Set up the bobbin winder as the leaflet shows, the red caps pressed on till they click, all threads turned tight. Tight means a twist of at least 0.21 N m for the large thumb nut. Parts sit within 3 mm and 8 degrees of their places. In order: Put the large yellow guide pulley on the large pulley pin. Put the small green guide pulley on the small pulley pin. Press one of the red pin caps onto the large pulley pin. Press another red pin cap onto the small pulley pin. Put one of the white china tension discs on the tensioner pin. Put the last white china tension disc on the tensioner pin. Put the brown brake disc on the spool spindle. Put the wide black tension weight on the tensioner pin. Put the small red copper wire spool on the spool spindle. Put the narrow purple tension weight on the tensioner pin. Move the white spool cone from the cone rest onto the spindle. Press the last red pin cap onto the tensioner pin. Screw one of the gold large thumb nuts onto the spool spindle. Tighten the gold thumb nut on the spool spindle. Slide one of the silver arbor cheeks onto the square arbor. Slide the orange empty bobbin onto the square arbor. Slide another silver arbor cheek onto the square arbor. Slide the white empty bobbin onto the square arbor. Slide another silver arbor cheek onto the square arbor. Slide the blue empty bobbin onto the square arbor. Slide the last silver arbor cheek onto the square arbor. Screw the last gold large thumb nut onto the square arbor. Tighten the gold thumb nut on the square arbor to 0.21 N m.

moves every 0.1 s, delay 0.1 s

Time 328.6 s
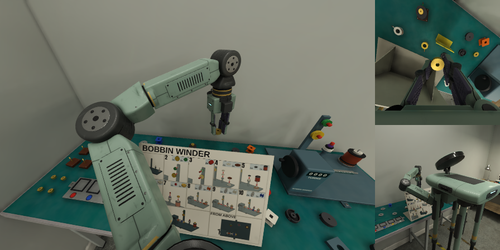C535 R528580349506600498594495534028e448547309

B500475500
B500472500
B500468500
B501465500
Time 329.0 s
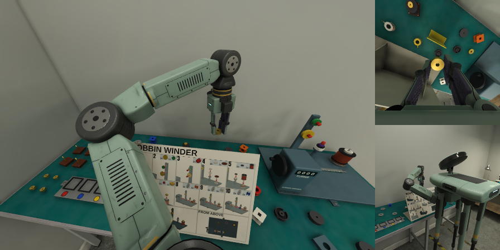C535 R528580349506600498594495534028e449547309

B501462500
R500500500 B500460500
B500458499
B500457499
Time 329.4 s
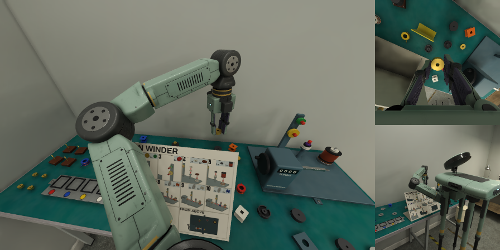C535 R528580349506600498594495534028e449547309

B500455500
B500454500
B500453500
B501453500
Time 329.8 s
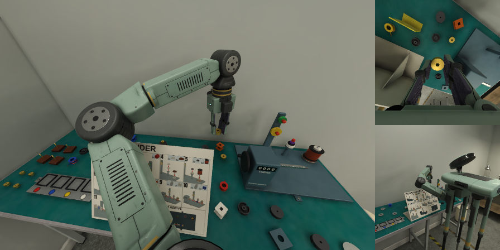C535 R528580349506600498594495534028e447547309

B501453500
B500455500
B500455500
B500457500
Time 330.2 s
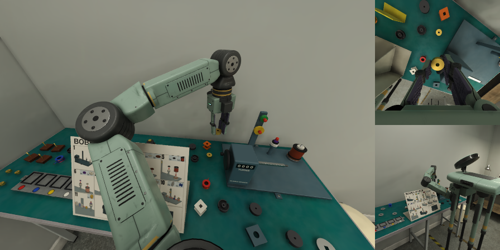C535 R528580349506600498594495534028e449547309

B500460499
B500463499
B500465500
B500468500
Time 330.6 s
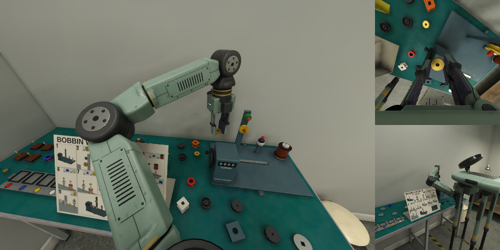C535 R528580349506600498594495534028e447547309

B500471500
B501474500
B501478500
B500483500
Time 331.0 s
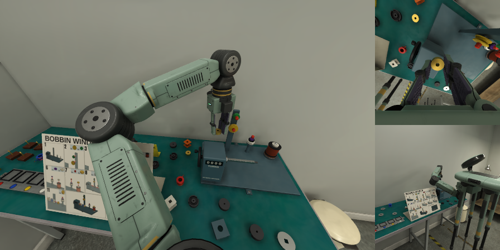C535 R528580349506600498594495534028e449547309

B500488500
B500492500
hold
hold
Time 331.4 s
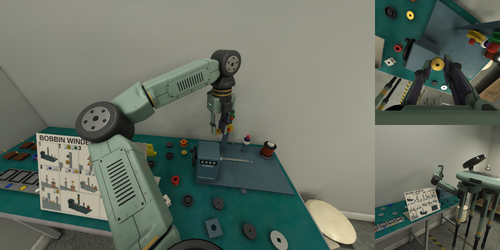C535 R528580349506600498594495534028e449547309

hold
hold
hold
R510501501500501500500
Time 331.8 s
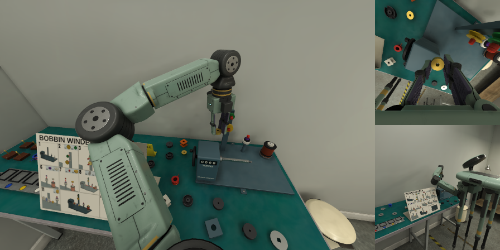C535 R528580349506600498594495534028e449547309

R521503502501503500500
R535506504502505501500
R546508506502506501500
R554509508502507501500
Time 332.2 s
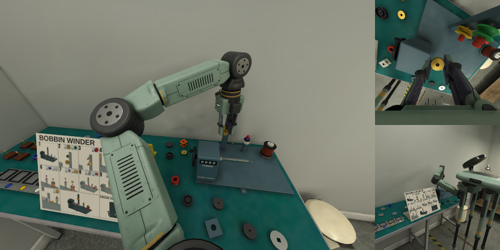C535 R541582350505600499596496528028e459546315

R555510508502507501500
R556510509502507501500
R557510510502506501500
R556510512501505501500
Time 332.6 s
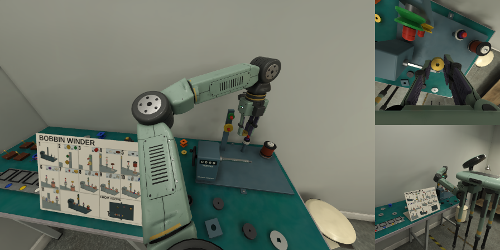C535 R564586354502600500598498519028e481546323

R555510512501505501500
R555511513501505500500
R554511513501504500500
R553511514500504501500
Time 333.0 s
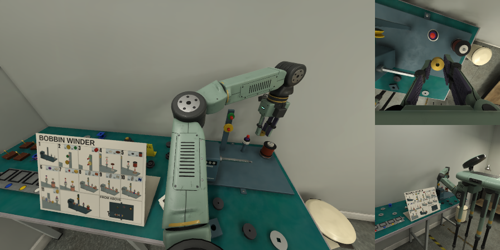C535 R587591359501600500599499512028e504549326

R549510513500504501500
R537508510
R525505507501501500500
R511502504
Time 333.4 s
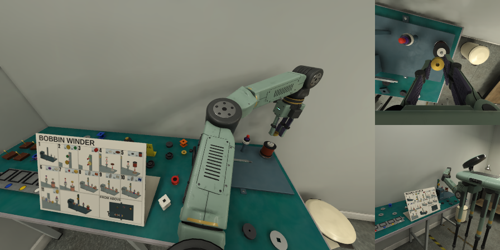C535 R602594363499600499600501508028e522552325

R503501502
hold
hold
R501508500
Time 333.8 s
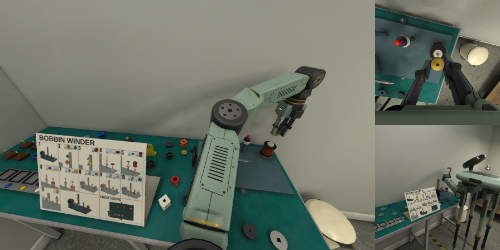C535 R604594364499600500600501508028e526553324

R501516500
R500523501
R500524501500501499500
R500519501
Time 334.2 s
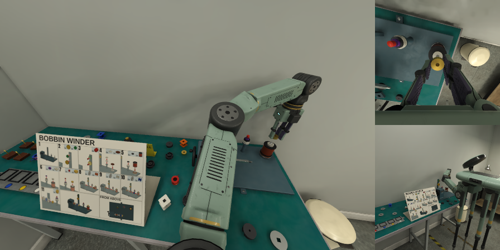C535 R604603364500600500600500508028e524556326

R500513500
R500509500
R500507500
R500507500
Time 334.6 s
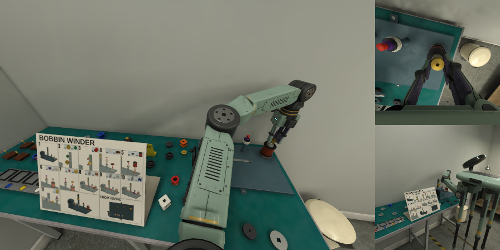C535 R604607364500600500600500507028e523558327

R500506500
R500504500
hold
hold
R500502500500511500500
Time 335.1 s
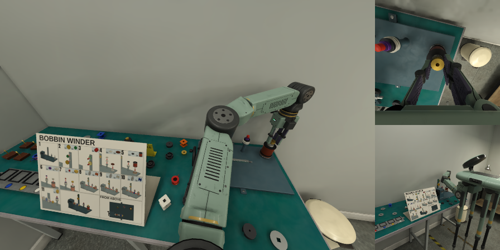C535 R604608364500600500600500507028e522559327

R500502500500524500500
R500502500500538500500
R500502500500548500500
R500502501500554500500
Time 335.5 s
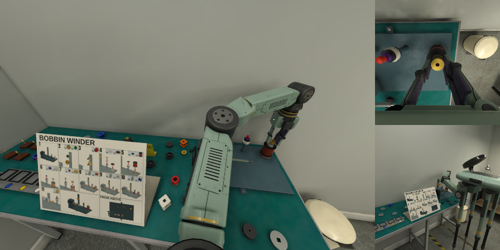C535 R604608364500600500595500469028e522560327

R500502501500555500500
R500502501500556500500
R500502501500556500500
R500502501500556500500
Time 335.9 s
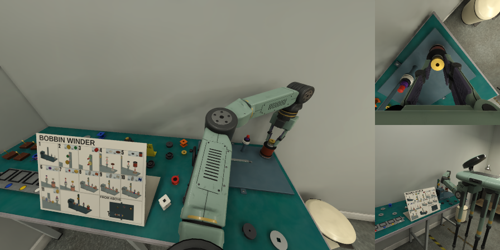C535 R604608364500600500546500411028e522562328

R500502501500556500500
R500502501500555501500
R500502501500556501500
R501502501500555500500
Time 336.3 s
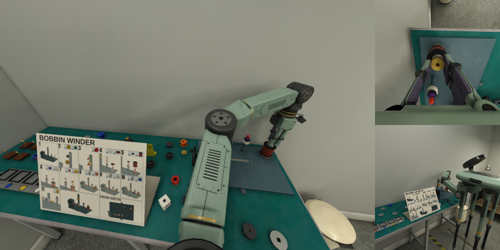C535 R604609364500600500470500405028e523563328

R501502501500556500500
R501502501500555500500
R501502501500554500500
R501502501500546500500
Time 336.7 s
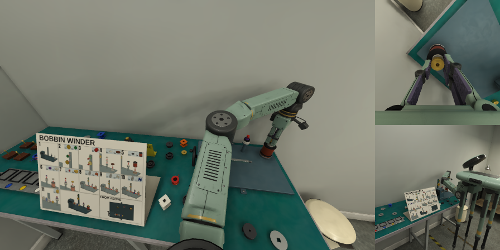C535 R604609365500600500411500454028e524564328

R501502500500531500511
R501502500500508500500
R500502499500483500500
R500500499500462500500
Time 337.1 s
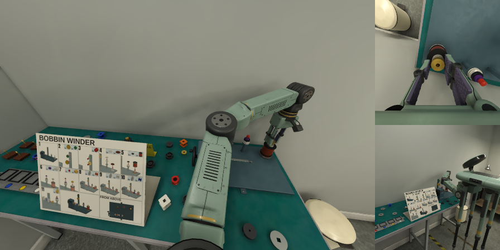C535 R604609364500600500402500482039e523565328

R500499500500449500500
R500500500500444500500
R500500500500443500500
R500500500500444500500e499501500
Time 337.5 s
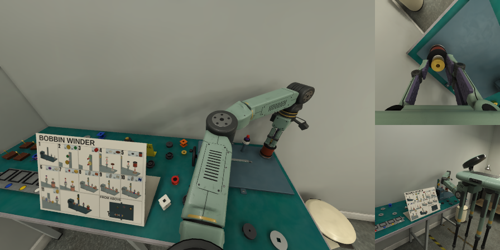C535 R604609364500600500437500422039e523563328

R500500500500442500500
R500501500500443500500
R499500500500443500500
R499499500500442500500
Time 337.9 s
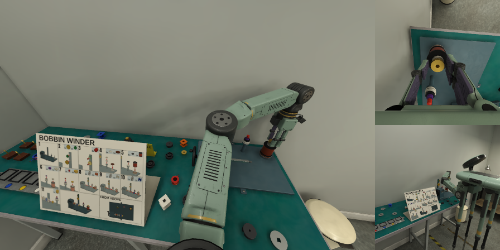C535 R604609364500600500514500401039e523563328

R500499500500442500500
R500500500500443500500
R500500500500443500500
R500500500500443500500
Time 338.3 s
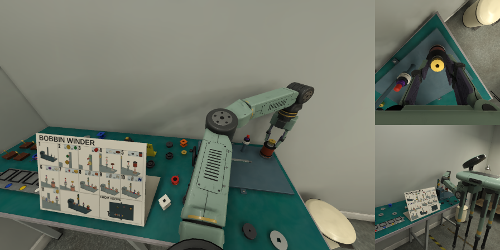C535 R604609364500600500582500443039e523561328

R500500500500444500500
R500500500500454500500
R500500500500468500487
R500500500500493500500
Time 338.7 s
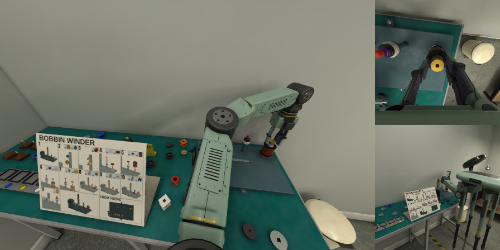C535 R604609364500600500599500511039e522560327

R500500500500517500500
R500500500500538500500
R500500500500550500500
R500500500500556500500
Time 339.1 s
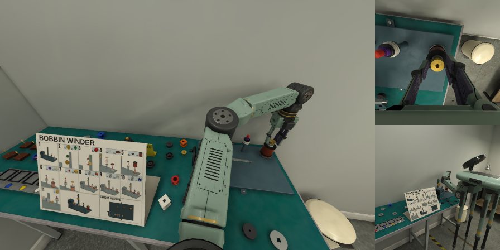C535 R604609364500600500599500489039e522560327

R500500500500557500500
R500500500500557500500
R501500500500557500500
R501501500500558500500
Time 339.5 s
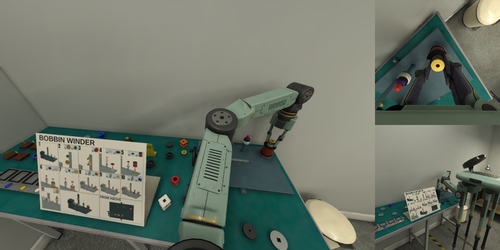C535 R604609364500600500553500415028e523562328

R501501500500558500497
R500501500500557500500
R500501500500557500500
R500501500500557500500
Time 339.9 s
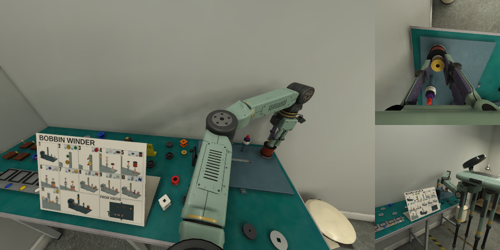C535 R604609364500600500474500403028e523564328

R500501500500557500500
R500501500500557500500
R500501500500555500500
R500501500500546500500
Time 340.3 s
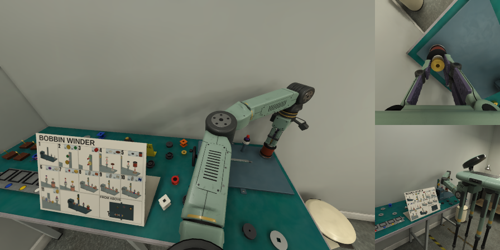C535 R604609364500600500417500444028e523564328

R500500500500535500500
R500500500500520500500
hold
hold
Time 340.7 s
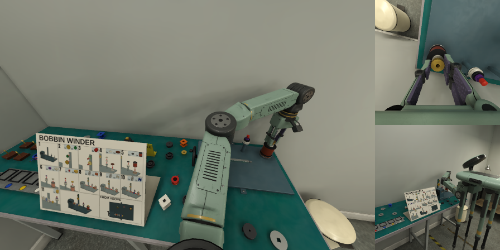C535 R604609364500600500400500492028e523565328

hold
R500500500500489500510
R500500500500476500500
R500500500500462500500
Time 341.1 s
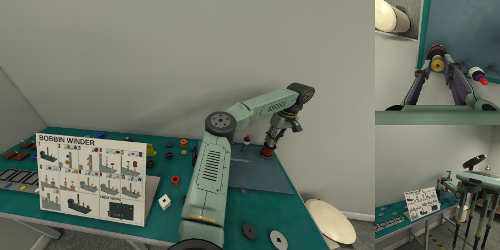C535 R604609364500600500401500483032e523565328

R500500500500452500500
R500500500500447500500
R500500500500445500500
R500500501500446500500
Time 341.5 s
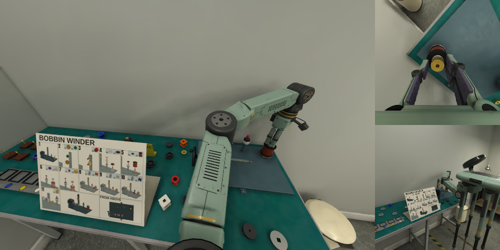C535 R604609364499600500435500424038e523564328

R500500501500446500500
R500500500500445500500
R500500499500446500500
R500500500500445500500e499500500
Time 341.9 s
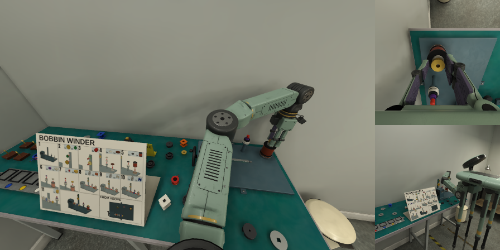C535 R604609364500600500496500400038e523563328

R500500500500447500500
R500500500500456500500
R500500500501469500488
R500500500500493500500
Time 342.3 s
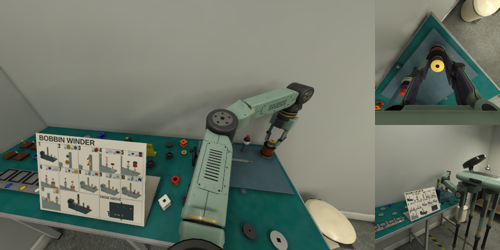C535 R604609364500600500567500426038e523562328

R500500500500518500500
R500500500500539500500
R500500500500551500500
R500500500500556500500
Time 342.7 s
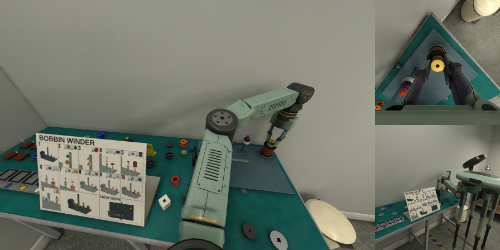C535 R604609364500600500550500413028e523562328

R500500500500557500497
R500501500500558500500
R500501500499558500500
R500501500499558500500
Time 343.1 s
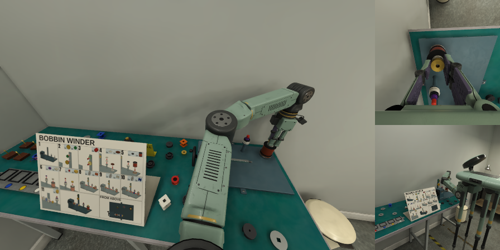C535 R604609364500600500473500404028e523564328

R500501500500558500500
R500501500500558500500
R500501500500558500500
R500501500500558500500
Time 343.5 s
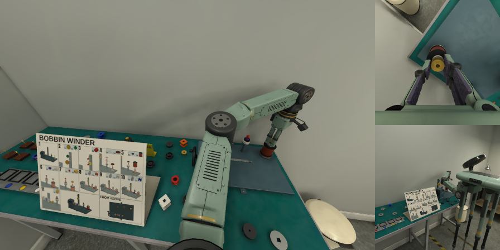C535 R604609364500600500411500454028e523565328

R500501500500558500500
R500500500500558500500
R500500500500555500500
R500500500500546500500
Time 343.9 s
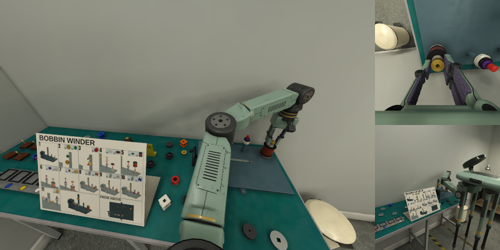C535 R604609364500600500410500543028e523566328

R500500501500532500510
R500500501500508500500
R500500500500483500500
R501500500500462500500
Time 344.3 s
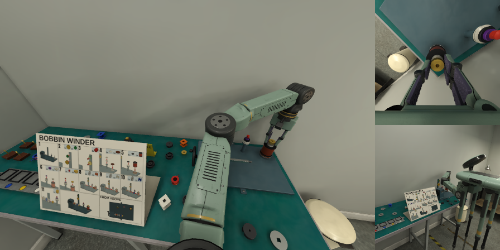C535 R604609364500600500430500572033e523566328

R500500500500449500500
R500500500500443500500
R500500500500442500500
R500500500500443500500
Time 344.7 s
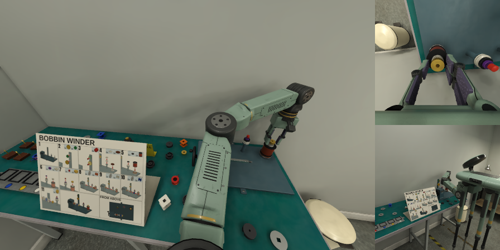C535 R604610364500600500401500514038e523565328

R500500500500443500500
R500500500500443500500
R500500500501442500500e501501501
R500500500501442500500
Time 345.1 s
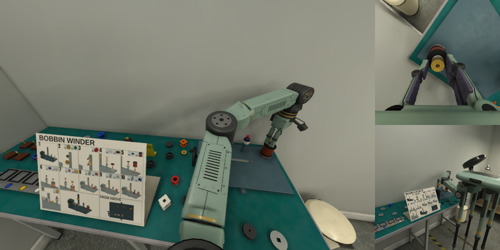C535 R604609364500600499421499439038e523564328

R500500500500442500500
R499500501500443500500
R500500500500442500500
R500500500500443500500
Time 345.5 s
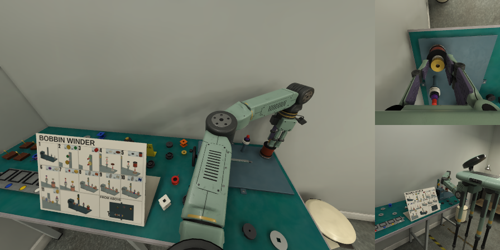C535 R604610364500600500492500400038e523564328

R500500500500445500500
R500500500500453500500
R500500500500467500487
R500500500500492500500
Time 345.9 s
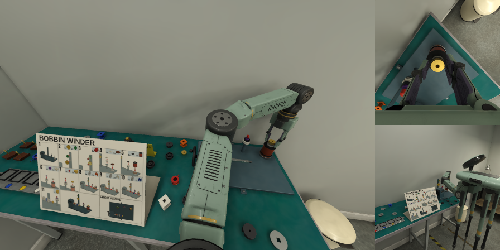C535 R604610364500600499562500422038e523563328

R500500500500517500500
R500500500500539500500
R500500500500551500500
R500500500500556500500
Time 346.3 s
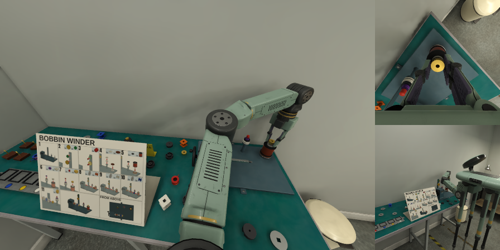C535 R604610364500600500542500409028e523563328

R500500500500558500500
R500500500500558500500
R500500500500557500500
R500500500500558500500
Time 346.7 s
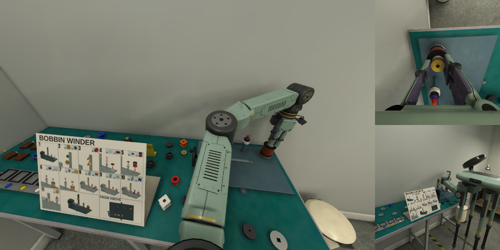C535 R604610364500600500463500407028e523564328

R500500500500558500500
R500500500499557500500
R500500500500557500500
R500500500500558500500
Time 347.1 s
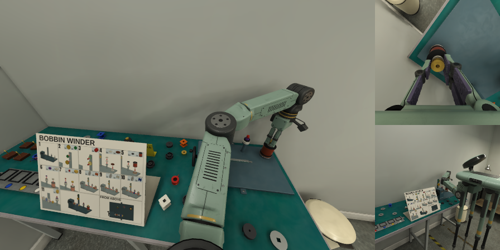C535 R604610364500600500411500454028e523565328

R500500501500557500500
R500500501500557500500
R500500501500556500500
R500500501500546500500
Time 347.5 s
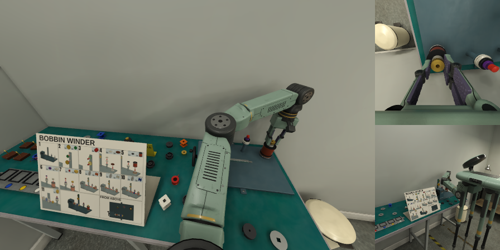C535 R604610364500600500410500543028e523566329

R500500501500535500500
R500500501501519500500
hold
hold
